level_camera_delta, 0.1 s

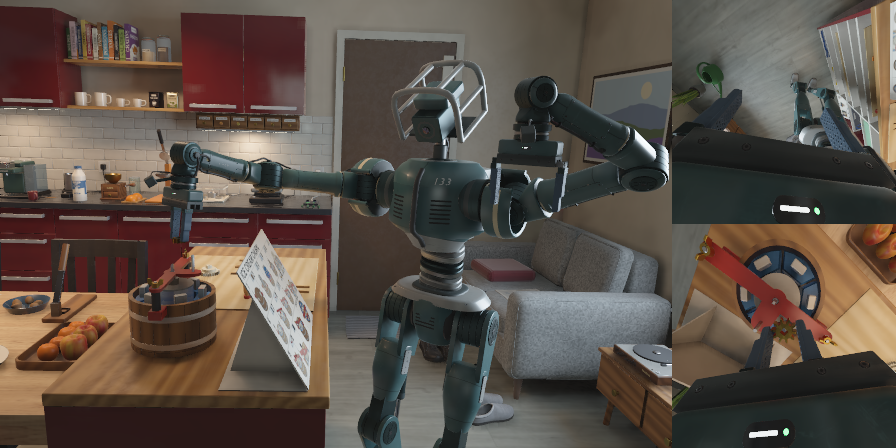R -393 290 1228, -8 99 -11, -78 1 63, 33. L 378 140 966, 0 100 0, -78 0 62, 110. Base. Camera 564, 1 20 98, 100 -3 0

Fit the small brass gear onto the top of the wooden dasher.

R494511478500492502487 L500500501 B500500500
